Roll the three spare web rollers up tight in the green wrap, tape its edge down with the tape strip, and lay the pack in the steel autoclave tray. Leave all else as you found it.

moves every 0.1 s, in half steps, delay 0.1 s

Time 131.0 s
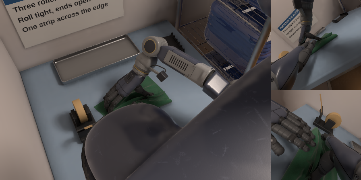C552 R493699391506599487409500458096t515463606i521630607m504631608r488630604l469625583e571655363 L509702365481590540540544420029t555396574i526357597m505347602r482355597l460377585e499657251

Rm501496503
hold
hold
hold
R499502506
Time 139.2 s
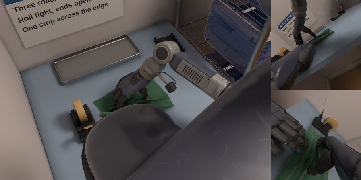C552 R495694390493599510408498461083t515498624i521596625m504596625r488596621l473597606e580662353 L511708362480589541540545420029t555396574i527358599m505347602r483355597l460377585e498657250

Li500500498
Li500500498
Rt501499500 Li501500497
Li501499496
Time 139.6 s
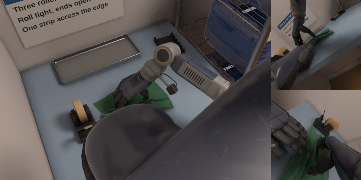C552 R495694389493599510408498461083t514498624i521596625m504596625r488596621l473597606e580662353 L511708362480589541540545420029t555396574i526357598m505347602r483355597l460377585e498657250

R500500502494500499500 Li501498495
R497502509487500496500t502499500 Li500499498
R494504515487500496500 Li500499501
R493502517493500497500t501500500
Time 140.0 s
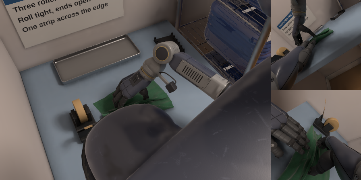C552 R495695390495600505408497461084t515497624i521596625m504596625r488596621l473597606e579661355 L511709361480590540540545420030t555396574i527355593m505346602r483355596l460377585e499657250

R491504520498500498500t499501500 Li499501503
R492502522 Lr499501502
R492502524t498502500
R490500524t497502500
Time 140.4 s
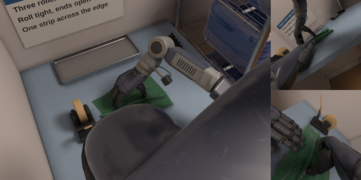C552 R493695394497600502408498461085t517496624i521596625m504596625r488596621l473597606e575658359 L511709361480590540540544420030t555396574i527355596m505347602r483354597l460377585e499657250

R492488515505500503500t497502500 Lr500502502
R499470504511500506500t497502500
R502470498511500506500t500501500
R502484498t501500500
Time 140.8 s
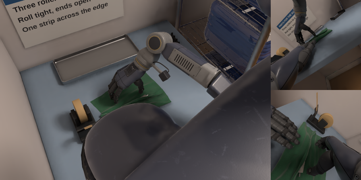C552 R491691398494600507408497461083t514498624i521596625m504596625r488596621l473597606e574658360 L511709362480590540540544420030t555396574i526356597m505346602r482354597l460377585e499657250

Rt501499500
Lr500502502
Rt500499500m500501500r500501500
R497502505502496500500t500491499i500509499m500509500r500506500l499506497 Lr500503503
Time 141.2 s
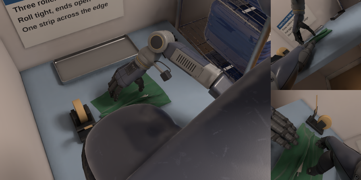C552 R491690398493599508408497461083t515498624i521596625m504596625r488596621l473597606e574658360 L511709361480590540540544420030t555396574i526356597m505346602r482355597l460377585e499657250

R492504515504490501500t500483495i500517495m500517496r500518496l499513492
R490504522507488503500t500481493i500520491m500519493r500520493l500517488
R488506522507486503500t501478488i500524485m500522487r500525486l498521482
R488506522506486501500t500482487i500516488r500516489
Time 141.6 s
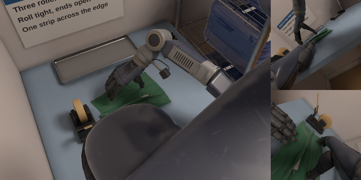C552 R489691402492599511411498454096t515480619i521615619m504614620r488615616l472612596e572655364 L511709362480590540540545420030t555396574i526356597m505347602r482355597l460377585e499657250

R490504522506488501500t498488490i500511490m500510492l498509490
R492502515504492501500t500495494i500504496m500506495r500505495l499503496 L498502502r501502503
R499500504502496502500t500498497 L493502509
L490500514r501503504
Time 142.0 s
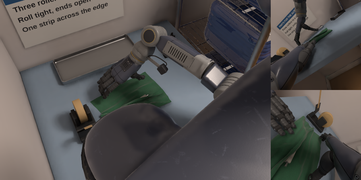C552 R487692406490599513415499447096t514465608i521629607m504628610r488628607l470623585e570653367 L510709362480590540540545420030t555396574i526356597m505347602r482355597l460377585e499657250

R502500498m500501499 L492500514
L492500514i501499499r500501502
L490500514r500502501
L493500509i501500500r500501501
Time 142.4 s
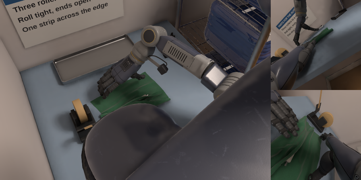C552 R487692406490598514415499447096t515464606i521630607m504630608r488631604l470623585e570653367 L508709365480590540540545420030t555396574i526355596m504346601r483356599l460377585e499658252

Li500500499r500502501
R502498500 Lr499501501
L502500500i499501500m500501501
Li500501502
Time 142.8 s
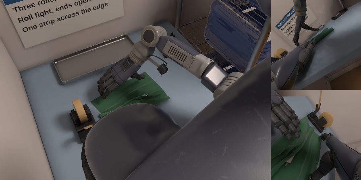C552 R487692406490598514415499447096t515464606i521630607m504630608r488631604l470623585e570653367 L507709366480590540540544420030t555396574i527355595m504346601r483356599l460377585e499658253

Li500501502
Lm500501502r499500500
R502490498 Lr500499500
R502472498
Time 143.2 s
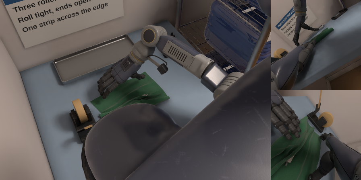C552 R487692406490598514415499447096t515464606i521630607m504630608r488631604l470623585e570653367 L507709366480590540540544420030t555396574i527356597m504346601r482356598l460377585e499658253

R500470500 Lm500503503
R500484500 Lm501504504r501500500
Lm501503503r500500499
Lm501501500r500500499
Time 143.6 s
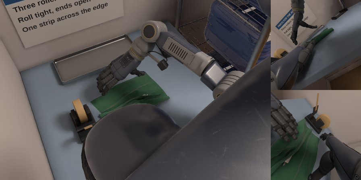C552 R487688406490598514415499447096t515464606i521630607m504630608r488631604l470623585e569652368 L507709367480590540540545420029t555396574i527356597m504347602r483355598l460377585e499658253

hold
Lm500501501
Rt500501501i500498501 Lm500502502
Rt501506507i501492508m500496505r499488506l500499502
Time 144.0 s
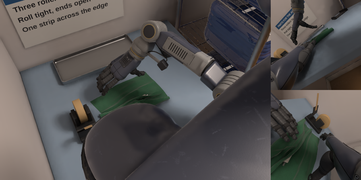C552 R487688406490598514415499447096t515464606i521630607m504630608r488631604l470623585e569652368 L507709366480590540540544420030t555396574i527356597m505346601r482355597l460377585e499658253

Rt503513512i502485513m501489510r499448509l502473518
Rt501519514i502478515m502482514r501417482l506433513 Lm500501502
Rt500517510i502486509m502481512r503428457l509421480
Rt500512506i501490505m501486508r502464459l507446459
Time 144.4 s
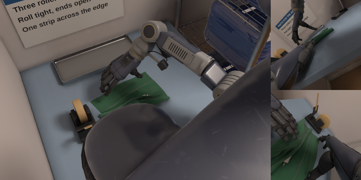C552 R487688406490598514415499447096t517476617i523616620m505620618r487577611l472592604e569652368 L507709366480590540540544420030t555396574i527356597m505347601r482355597l460377585e499658253

Rt499506502m500493503r502492479 Lm500502503
Rr501499495l500499484
Rr500500498l500500495 Lm500502502
Rt499502501i500498501m500499500r500500496l500501496 Lm500501501
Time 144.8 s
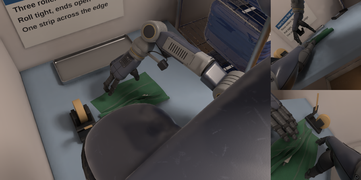C552 R487688406490598514415499447096t516488623i524606624m506606625r490540570l479538563e569652368 L507709366480590540540544420030t555396574i527356597m504346602r482355597l460377585e499658253

R508496499498510498500t500514502i500488501m500491500
R516490499493524497500t500517501i500486501m500488500 Lm500502502
R522486500491532497500i500489500m500488500 Lm500502502
R523486502491534497500t500510499i500490499m500488500
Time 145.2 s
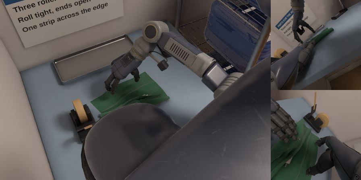C552 R488687406492599512411498454082t515499625i524594626m506599625r490541566l478539559e570653366 L507709367480590540540544420030t555396574i527356597m504346601r482355597l460377585e499658253

R523488502491534497500t500514500i500489500m500488500 Lm500503502
R522488500491534497500t500515500i500488500m500488500
R522488500489534498500t500513500i500488500m500488500
R522490500489534498500t500510500i500488500m500488500 Lm500503504
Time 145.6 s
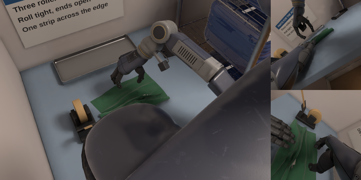C552 R493684406496600507402498479052t515515624i524581625m506584625r490540566l478539559e574657362 L507709367480590540540544420029t555396574i527356597m504347601r482355597l460377585e499658253

R520492499491534497500t500508500i500488500m500488500 Lm500502503
R520492497493534497500t500508500i500489500m500488500 Lm500503504
R520494497495530497500t500507500i500495500m500493500
R520496497498526498500t500502500i500496500m500495500 Lm500503503
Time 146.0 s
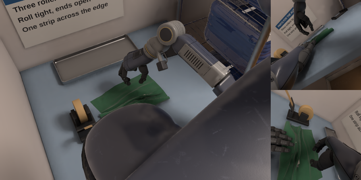C552 R498682406499600500400499509023t515528624i524565626m506567625r490540566l478539559e577660357 L507709367480590540540545420029t555396574i527356597m504347602r482355597l460377585e499658253

R519498495500524500500i500499500m500499500 Lm500502503
R519500493502524502500t500506499i499495499m500496499r500500499
R517500491502526500500t500502500i500499500m500498500r500499500
R517502491500526500500t500507498i500496499m500496499r500500499
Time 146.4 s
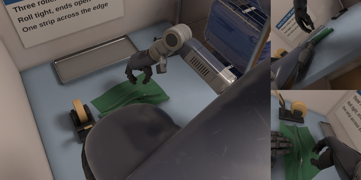C552 R502682405499600500404499528015t515532624i523561625m506563625r490540566l478539559e581662352 L507709367480590540540545420030t555396574i527356597m504346602r482355597l460377585e499658253

R517502491500524500500t500499500i501501500m501500500r500500501 Lm501502502
R517502493500524500500m500501500 Lm501501501
R517502493500524500500
R517502491500526500500t500498501 Lm500502502
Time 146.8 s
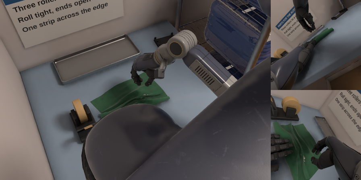C552 R506683404499600500411499546014t515532624i524561625m506562625r490540566l478539559e584664347 L507709366480590540540545420030t555396574i527356597m504346602r482355597l460377585e499658253

R517502491502526500500
R517502491502524502500
R517502491500524502500
R517502491500524500500
